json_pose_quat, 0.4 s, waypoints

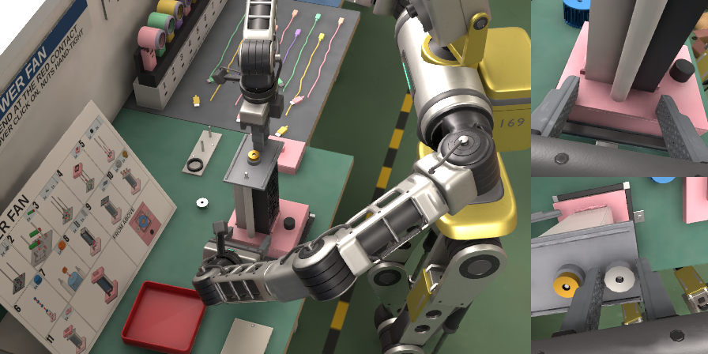R 384 -37 245, 0 0 -100, -33 -95 0, 32. L 426 66 60, -34 -84 -41, -93 38 0, 73. Base. Camera 413 1163 1459, -2 -67 -74, -100 7 -4
{"right": {"position": [0.384, -0.037, 0.245], "rotation": [0.001, -0.986, 0.166, -0.001], "gripper": 0.032}, "left": {"position": [0.426, 0.066, 0.060], "rotation": [0.449, 0.468, -0.699, 0.302], "gripper": 0.073}, "base": [0.000, 0.000, 0.000]}

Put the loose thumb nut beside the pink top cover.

{"right": {"position": [0.385, -0.037, 0.245], "rotation": [0.000, -0.816, 0.578, -0.001]}, "left": {"position": [0.426, 0.067, 0.056], "rotation": [0.446, 0.470, -0.701, 0.299]}}
